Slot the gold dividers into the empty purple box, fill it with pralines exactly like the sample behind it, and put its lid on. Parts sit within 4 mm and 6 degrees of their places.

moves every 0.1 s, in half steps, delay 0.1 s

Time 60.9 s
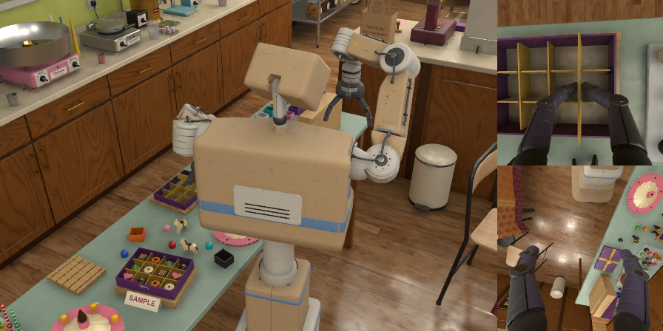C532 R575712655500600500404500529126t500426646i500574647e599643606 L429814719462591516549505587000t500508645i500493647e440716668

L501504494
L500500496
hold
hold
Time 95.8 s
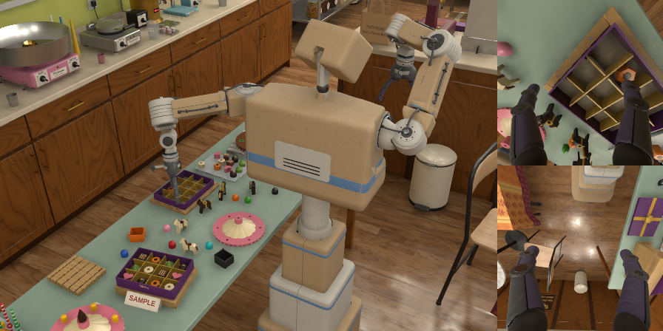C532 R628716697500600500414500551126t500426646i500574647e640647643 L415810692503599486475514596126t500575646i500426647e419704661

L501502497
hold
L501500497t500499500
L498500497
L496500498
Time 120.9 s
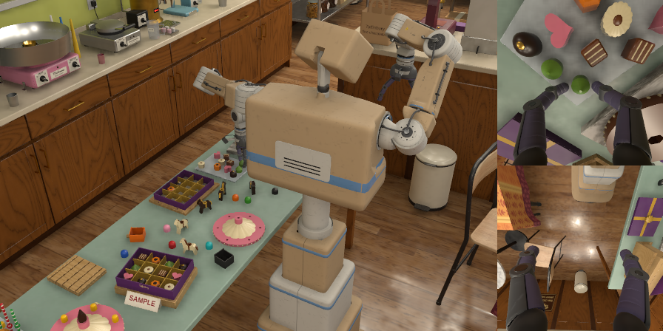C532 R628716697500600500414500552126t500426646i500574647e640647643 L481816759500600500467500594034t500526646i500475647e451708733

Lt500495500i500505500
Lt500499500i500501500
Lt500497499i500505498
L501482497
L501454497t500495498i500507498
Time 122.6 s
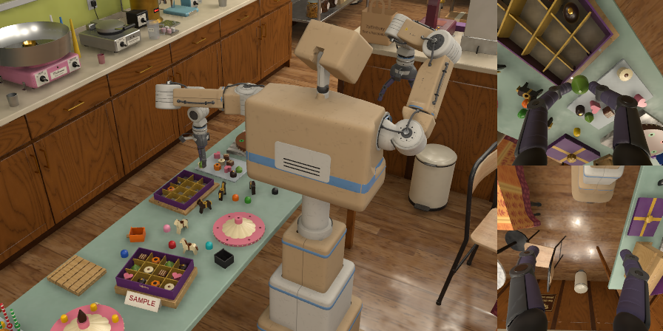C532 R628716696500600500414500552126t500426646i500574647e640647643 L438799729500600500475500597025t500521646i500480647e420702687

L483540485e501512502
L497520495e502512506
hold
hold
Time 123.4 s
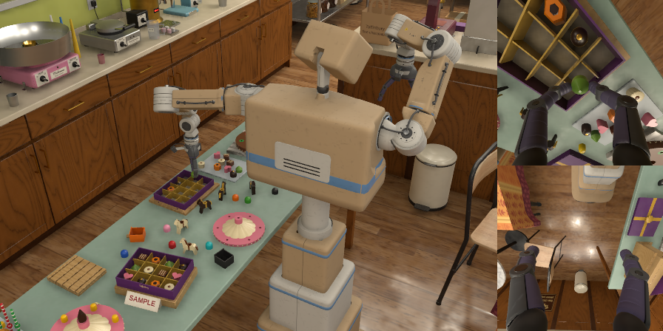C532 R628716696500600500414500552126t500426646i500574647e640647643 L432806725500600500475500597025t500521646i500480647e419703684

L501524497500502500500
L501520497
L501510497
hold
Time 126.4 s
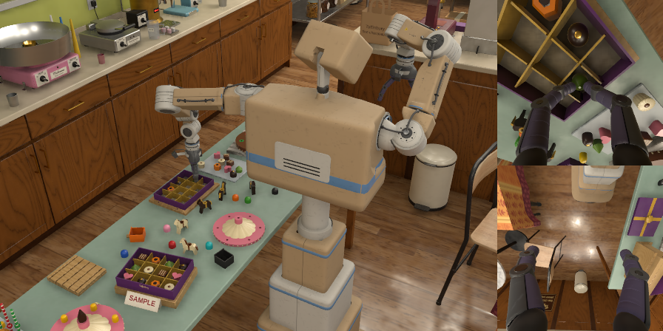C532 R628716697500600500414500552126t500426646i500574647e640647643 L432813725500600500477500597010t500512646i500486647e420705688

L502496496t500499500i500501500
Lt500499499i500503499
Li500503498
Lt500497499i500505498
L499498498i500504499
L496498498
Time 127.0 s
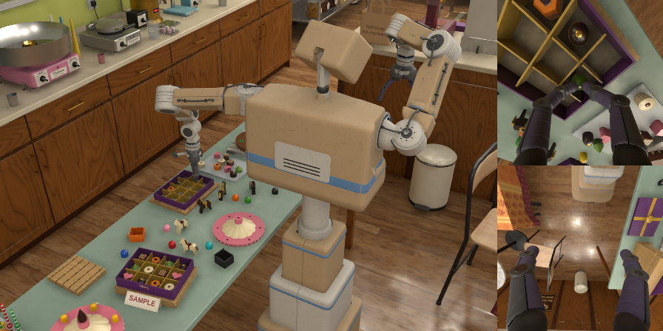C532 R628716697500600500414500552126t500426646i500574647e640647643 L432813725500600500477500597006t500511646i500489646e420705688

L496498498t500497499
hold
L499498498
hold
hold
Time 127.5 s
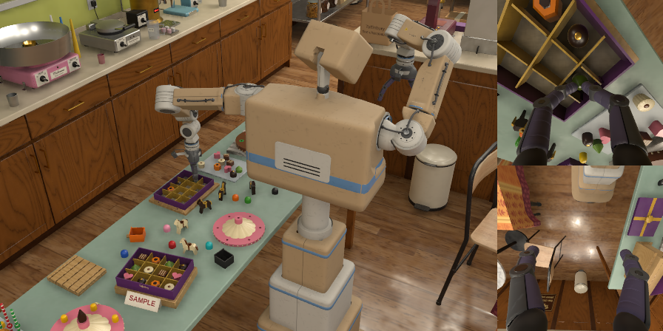C532 R628716697500600500414500552126t500426646i500574647e640647643 L432813725500600500477500597005t500510646i500488647e420705688

L503470501t500498499i500503499
L506446506500498500500t500499500i500501500e496494483
L513442513500484500500t500506500i500495500e497492488
L520454520500468500500t500517501i500484501e502500511
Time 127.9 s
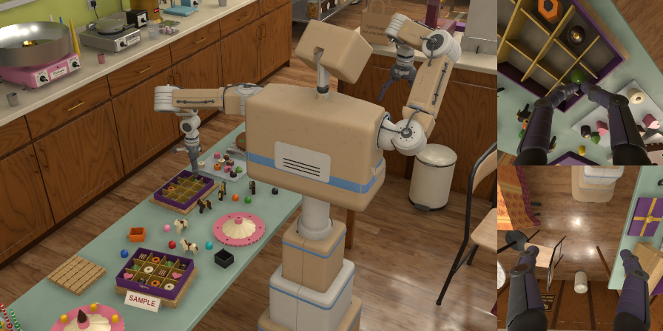C532 R628716697500600500414500552126t500426646i500574647e640647643 L432807726500600500475500597002t500509646i500490646e419704685

L525470524500452500500i500485500
L525480529500440500500
L525488529500434500500
L525492529500434500500
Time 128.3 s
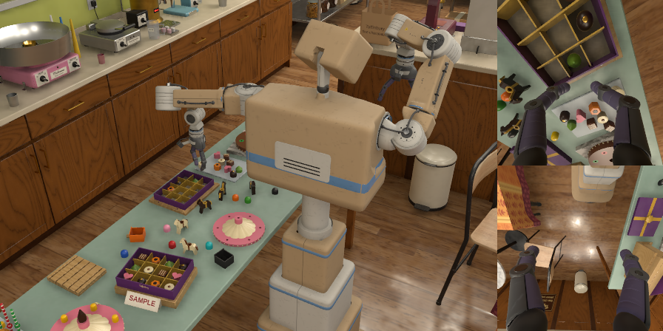C532 R628716697500600500414500552126t500426646i500574647e640647643 L437801732500600500442500582033t500525646i500476646e420704688

L527496531500432500500
L528496529500430500500e512506537
L528496529500432500500e514508541
L525496529500432500500e515504538
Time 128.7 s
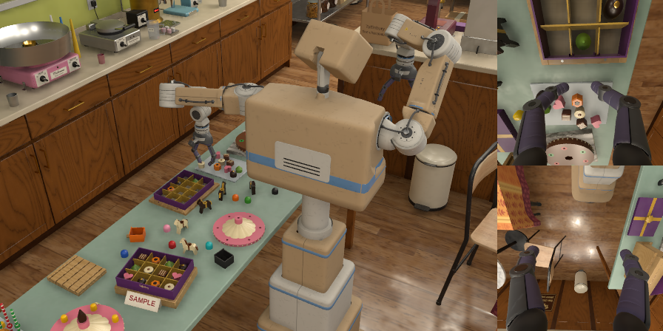C532 R628716697500600500414500551126t500426646i500574647e640647643 L443801738500600500411500545035t500526646i500475646e422704696

L525498529500432500500e517500541
L527496531500432500500
L527496531500432500500
L527498528500432500500
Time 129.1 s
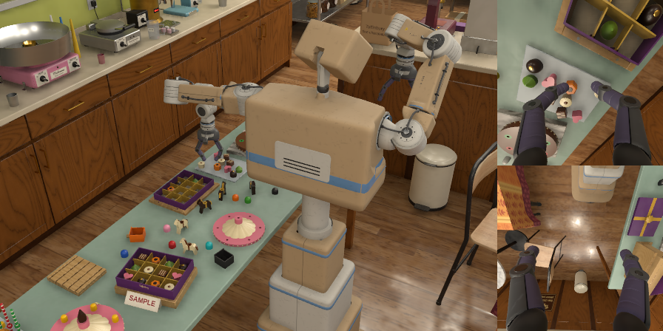C532 R628716697500600500414500551126t500426646i500574647e640647643 L448801745500600499400500499035t500526646i500474646e425705704

L524502527500432500500
L523510525502436499500
L518524521502458499500
L513534513
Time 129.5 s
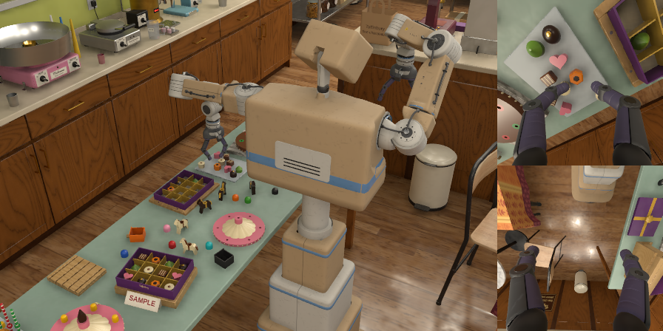C532 R628716697500600500414500551126t500426646i500574647e640647643 L453803751500600500411500455035t500526646i500474646e430703712

L508522505
hold
hold
L500496496
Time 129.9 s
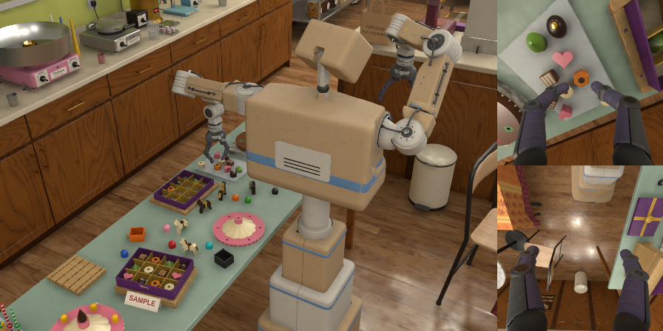C532 R628716697500600500414500551126t500426646i500574647e640647643 L454808753500600500412500452035t500526646i500474646e433703716

L500500496
L500512496
L498524494
L498528494
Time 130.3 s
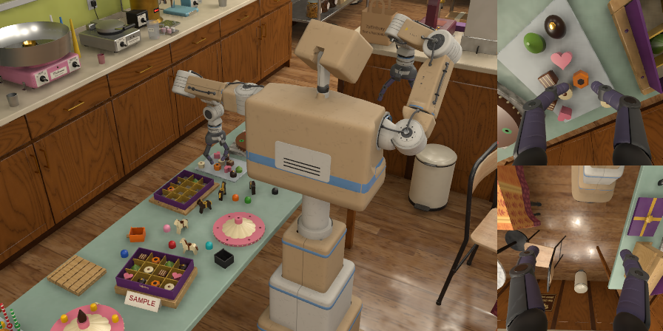C532 R628716697500600500414500552126t500426646i500574647e640647643 L454810753500600500412500453035t500526646i500474646e433703717

L500524496e513510513
L501514497e511510510
Le505506504
L501496497
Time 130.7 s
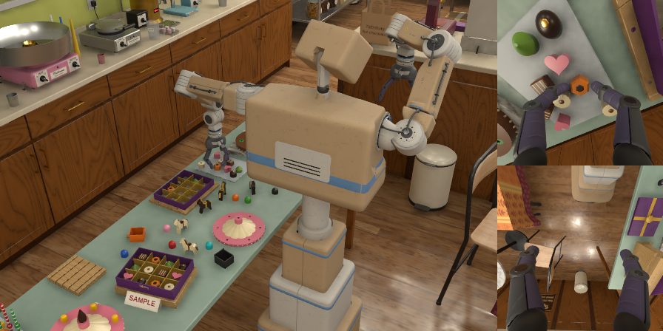C532 R628716697500600500414500552126t500426646i500574647e640647643 L454815752500600500412500453035t500526646i500474646e435704719

hold
hold
Lt500494500i500505500
hold
Lt500494500
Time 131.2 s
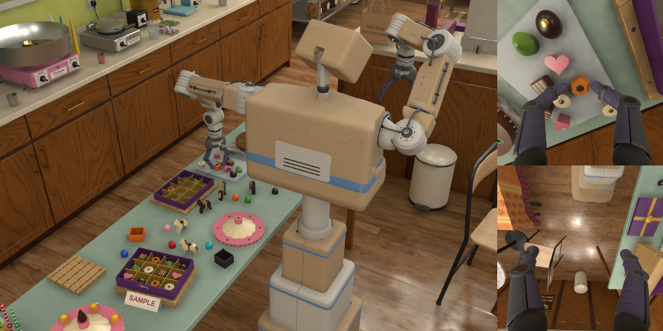C532 R628716697500600500414500552126t500426646i500574647e640647643 L454814752501600500412500453033t500524646i500475646e435705719

Lt500494500i500505500
Lt500497499i500504499
Lt500497498i500505498
L501492497
L501466497
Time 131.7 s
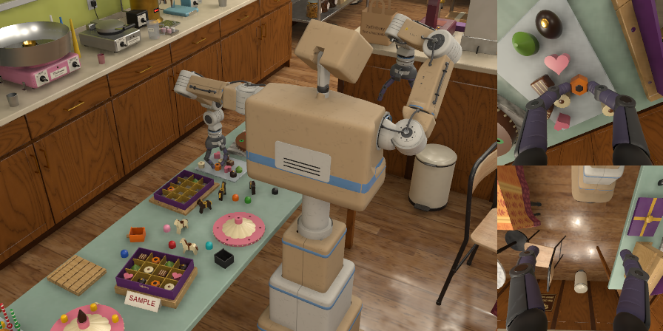C532 R628716697500600500414500552126t500426646i500574647e640647643 L454814752501600500412500453025t500520647i500478647e435705719

L501436494i500504499
L494416480500494500500
L488414463498482501500
L479436445498460501500
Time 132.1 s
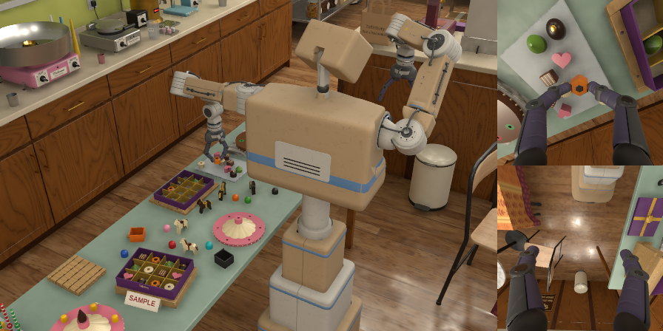C532 R628716697500600500414500551126t500426646i500574647e640647643 L453804751501600500413501451025t500520646i500479646e430702713

L475466431498442501500
L471486421498430501500e470506427
L471494421500428500500e473498427
L471498421500428500500
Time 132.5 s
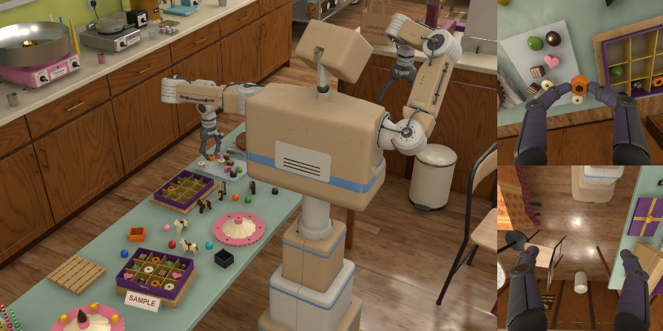C532 R628716697500600500414500552126t500426646i500574647e640647643 L448795738500600500436500423025t500520646i500479646e423702698

L471498421500430500500
L472496423500430500500
L471498421499428498500
L472508426499432498500e498502426
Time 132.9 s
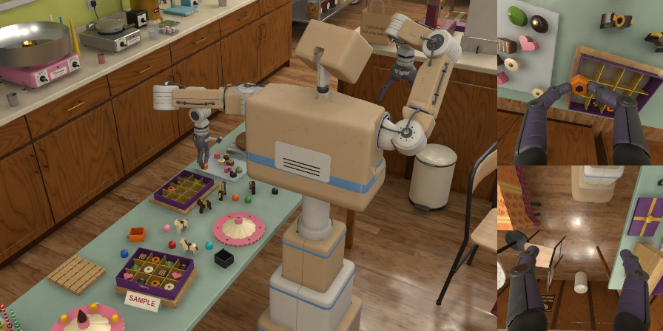C532 R628716697500600500414500552126t500426646i500574647e640647643 L442795723500600501483500402025t500520646i500479646e419700681

L473520427498438501500e500512429
L481538448500462500500
L491548470
L497534488500498500500
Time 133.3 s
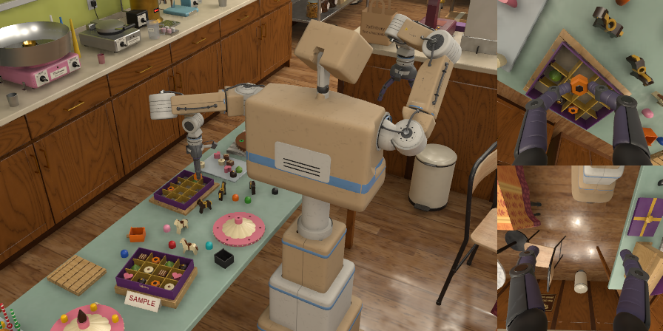C532 R628716696500600500414500552126t500426646i500574647e640647643 L436800709500600500523500403025t500520646i500479646e418702667

hold
hold
hold
L501512497
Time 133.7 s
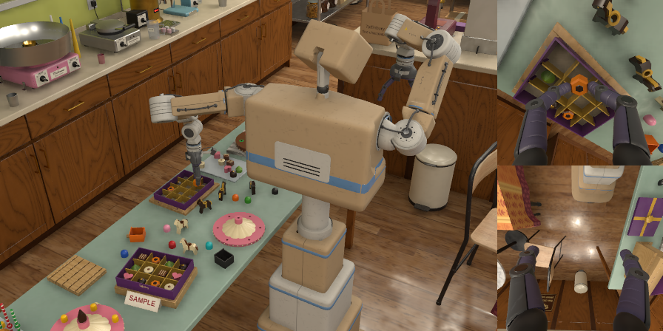C532 R628716697500600500414500552126t500426646i500574647e640647643 L436805708500600500524500403025t500520646i500479646e418704667

L502528496500498500500
L502532499
L502526499
L501514497
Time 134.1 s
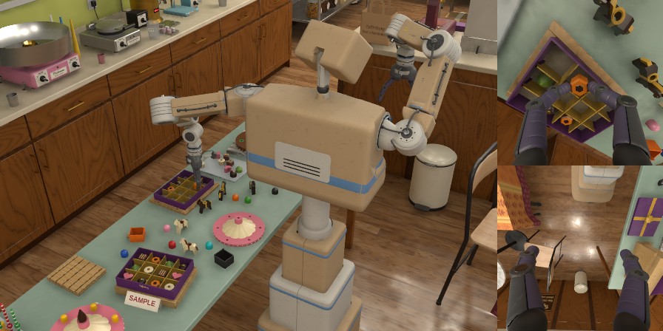C532 R628716697500600500414500552126t500426646i500574647e640647643 L436810708500600500525500403025t500520646i500479646e419707669

hold
hold
hold
Lt500498500i500503499
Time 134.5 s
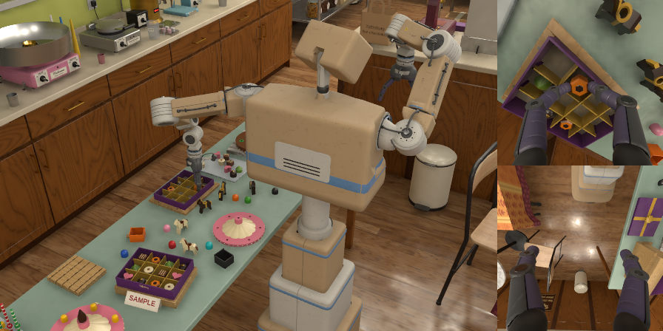C532 R628716697500600500414500552126t500426646i500574647e640647643 L436812708500600500525500403025t500520646i500479646e419708669

Lt500499500i500501500
Lt500501500i500499500
Lt500502500i500498500
hold
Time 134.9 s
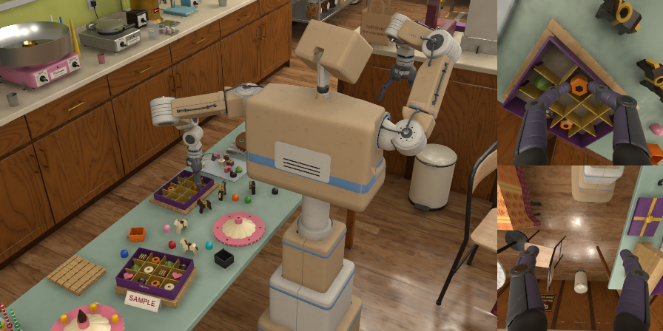C532 R628716697500600500414500552126t500426646i500574647e640647643 L436812708500600500525500403026t500520646i500478646e419708669

hold
Lt500501500
Li500501500
hold
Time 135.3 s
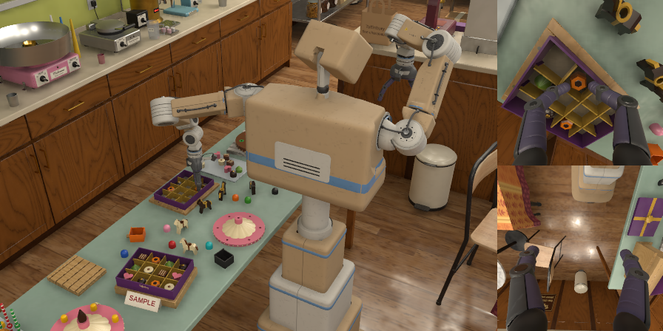C532 R628716697500600500414500552126t500426646i500574647e640647643 L436812708500600500525500403028t500521646i500477646e419708669

hold
L502500499t500496500i500504500
L502502499
L502502499t500496500i500504500
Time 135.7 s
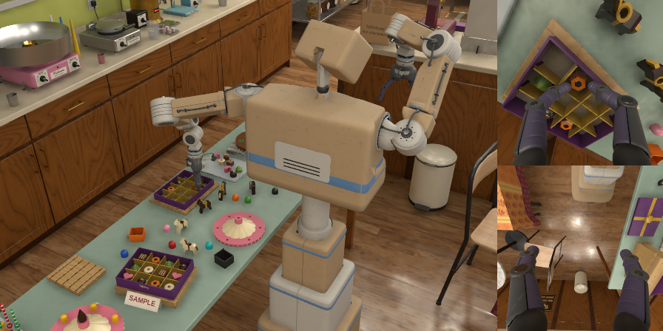C532 R628716697500600500414500552126t500426646i500574647e640647643 L436812708500600500525500403024t500519646i500479646e419708670

L500500500t500496500i500504500
Lt500496500i500504500
L501498502t500496500i500504500
Lt500496500i500504500
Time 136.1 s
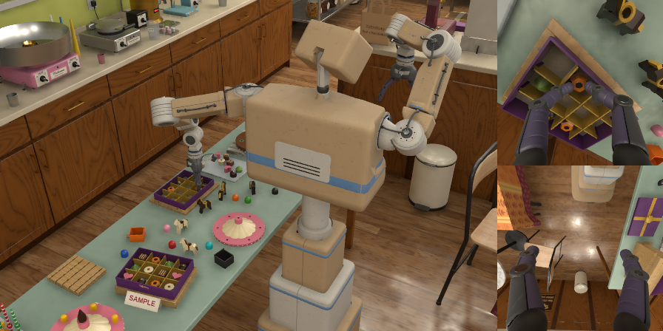C532 R628716697500600500414500552126t500426646i500574647e640647643 L436813708500600500525500403014t500514646i500483646e419708670

Lt500496500i500504500
Lt500496500i500504500
Lt500498500i500499500
L501498497500508500500t500499499i500503499
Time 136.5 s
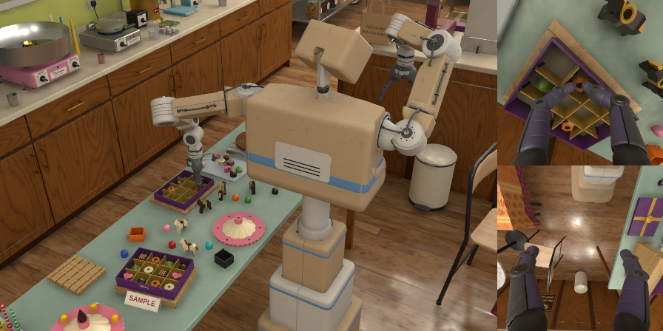C532 R628716697500600500414500552126t500426646i500574647e640647643 L436813709500600500525500403009t500511646i500485647e419708671

L501498497500516500500e501506497
L500498496500520500500
L500498496500522500500
L500498496500522500500
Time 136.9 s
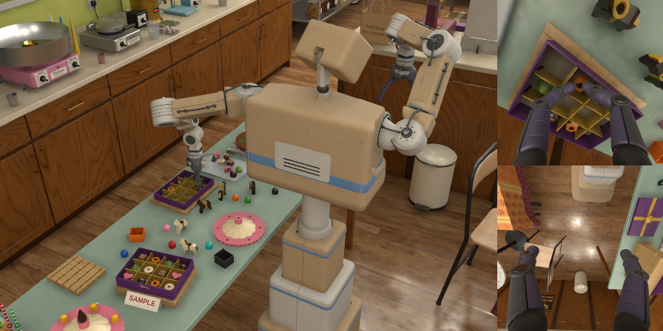C532 R628716697500600500414500552126t500426646i500574647e640647643 L436813709500600500514500401009t500511646i500486647e419709670

L500498496502522499500
L501498494502522499500
L501498494500520500500
L500498496500512500500
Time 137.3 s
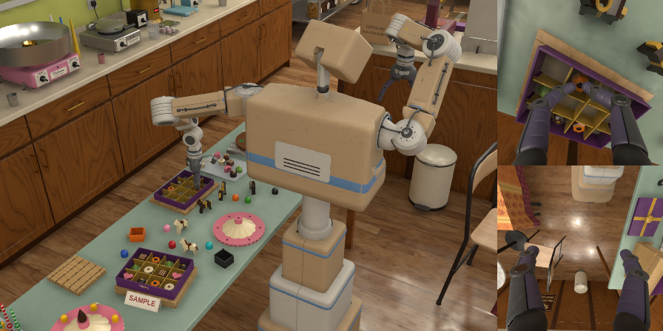C532 R628716697500600500414500552126t500426646i500574647e640647643 L436813708501600500498500400009t500511645i500486647e419708670

L501498497
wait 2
Li500502499
Lt500502500i500500499
Lt500505501i500498500
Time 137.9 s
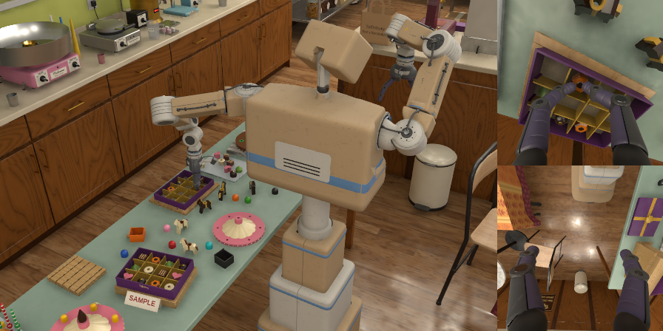C532 R628716697500600500414500552126t500426646i500574647e640647643 L436813708501600500495500400009t500511645i500486646e419707670

Lt500506501i500497501
Lt500506501i500497501
Lt500505500
L501484497t500504500i500499500
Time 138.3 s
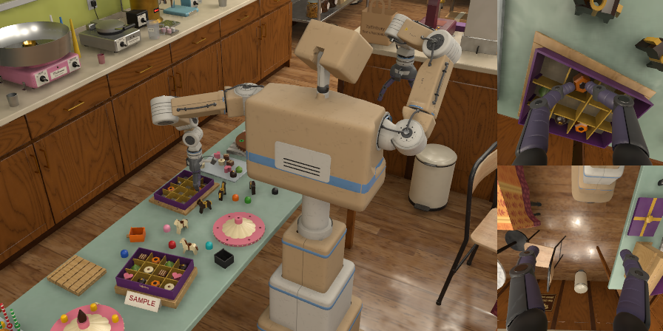C532 R628716697500600500414500552126t500426646i500574647e640647643 L436813708501600500495500400016t500517646i500484647e419707670

L501458497
L505434504501506502500t500500501
L514420515501512502500t500498500
L528432532500528500500e499476532
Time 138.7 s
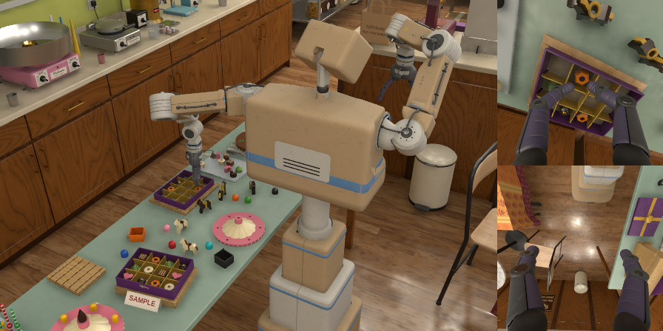C532 R628716697500600500414500552126t500426646i500574647e640647643 L437803709500600500492500400020t500519646i500483647e418703669

L542464551498548501500e501496568
L554488563498562501500e504508592
L560496564500566500500
L563496557500566500500
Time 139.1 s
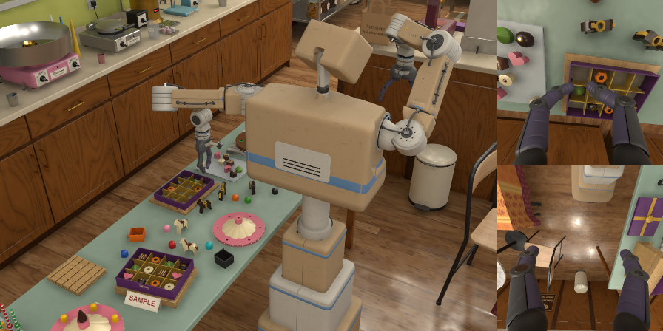C532 R628716697500600500414500552126t500426646i500574647e640647643 L446797720500600500459500409018t500518646i500483647e419700680

L567496553500566500500
L571496548502564499500
L574496545502566499500
L572506539500562500500
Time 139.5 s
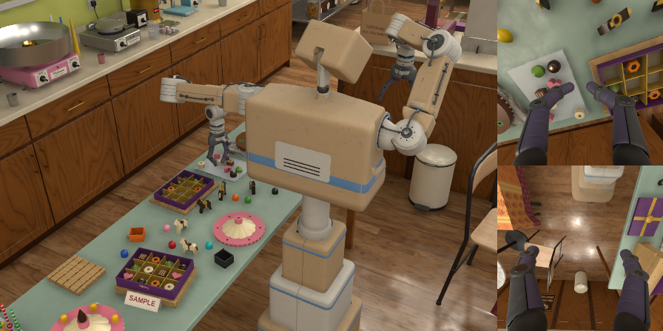C532 R628716697500600500414500552126t500426646i500574647e640647643 L460797731500600500422500438018t500518646i500483647e423701699

L567522535500554500500
L550538523500536500500
L524548508
L504540500
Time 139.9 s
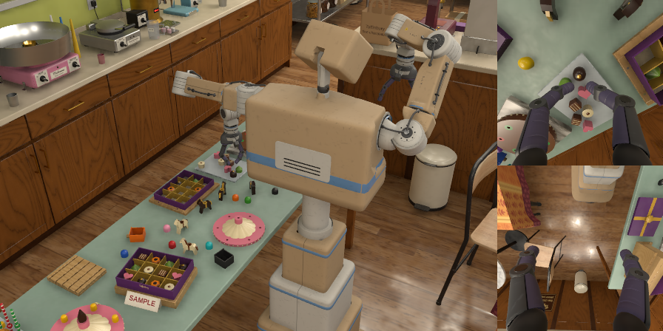C532 R628716697500600500414500551126t500426646i500574647e640647643 L472803738499600499406499467018t500518646i500483647e432703716

L498520497
L500502496502500499500
hold
L501496497
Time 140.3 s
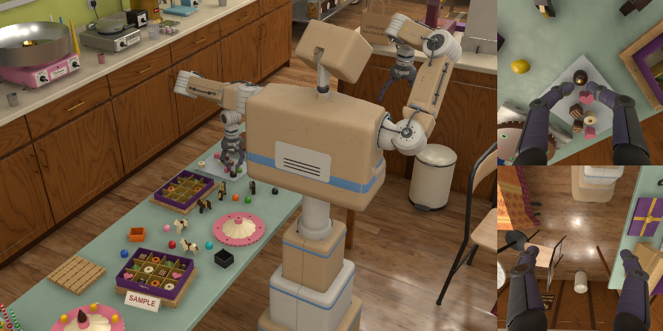C532 R628716697500600500414500552126t500426646i500574647e640647643 L472808738500600500406500467018t500518646i500483647e434704718

Lt500508500i500492500
hold
Lt500506500
hold
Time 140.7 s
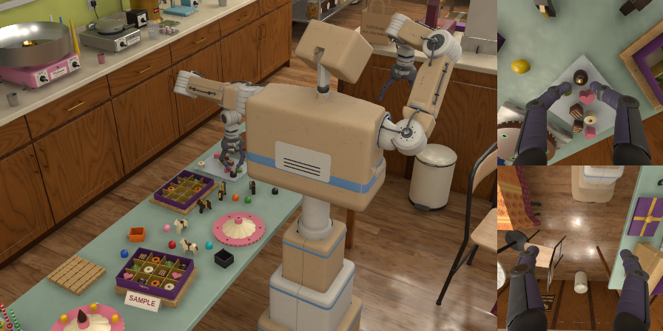C532 R628716697500600500414500552126t500426646i500574647e640647643 L472808738500600500406500467031t500525646i500477647e434704718

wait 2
L501504497
L501520497
L501530497
L501530497
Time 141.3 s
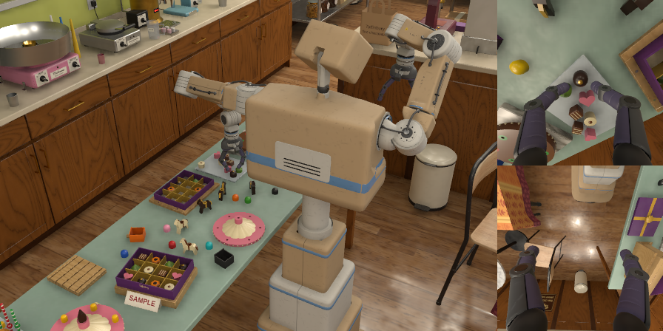C532 R628716697500600500414500552126t500426646i500574647e640647643 L472810738500600500406500467034t500525646i500475647e435705719

L501520497
L500508496
hold
hold
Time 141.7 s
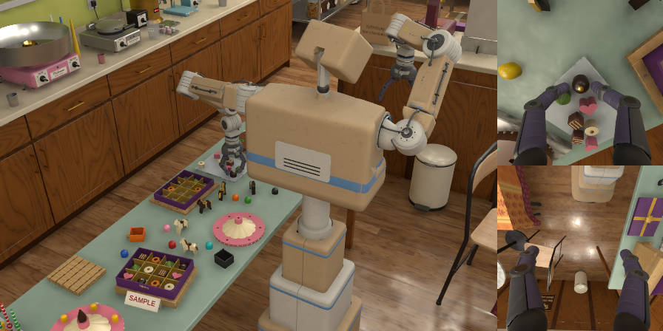C532 R628716697500600500414500552126t500426646i500574647e640647643 L472815738500600500406500467034t500525646i500475647e437706721

hold
Lt500495500i500506500
hold
Lt500495500
